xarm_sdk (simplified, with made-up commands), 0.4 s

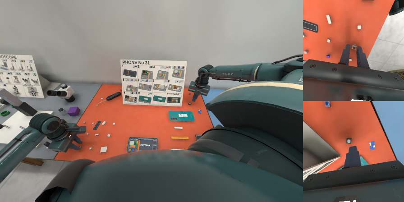R 326 -551 64, -1 0 -100, -88 -47 1, 0. L 455 153 38, 0 0 -100, -79 62 0, 19. Base. Head -34 47. Camera 95 -45 559, 56 -39 -73, -56 -83 0
right.set_servo_cartesian([326.3, -550.6, 64.1, 179.6, 0.1, -61.8])
right.set_gripper_position(0)
left.set_servo_cartesian([455.3, 153.0, 38.1, 179.9, -0.1, -128.0])
left.set_gripper_position(147)
base.move(0.0, 0.0, 0.0)
head.move(-34.3, 47.0)

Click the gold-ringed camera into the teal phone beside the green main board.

right.set_servo_cartesian([367.6, -609.6, 67.2, 179.2, -0.1, -75.6])
left.set_servo_cartesian([455.5, 153.0, 37.9, 179.9, -0.1, -128.0])
base.move(0.0, 0.2, 0.0)
head.move(-34.2, 47.0)
